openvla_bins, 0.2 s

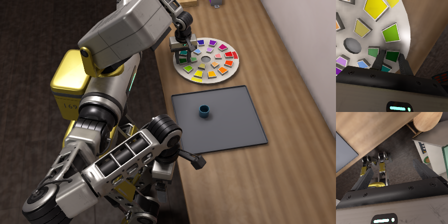R -2 174 989, 3 63 78, -19 77 -61, 110. L 66 -228 1645, 3 63 78, -99 14 -8, 38. Base. Camera 1172, -3 -63 -78

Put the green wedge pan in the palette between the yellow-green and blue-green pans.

128 128 128 128 128 128 255 128 128 128 128 128 128 112 128 128 128
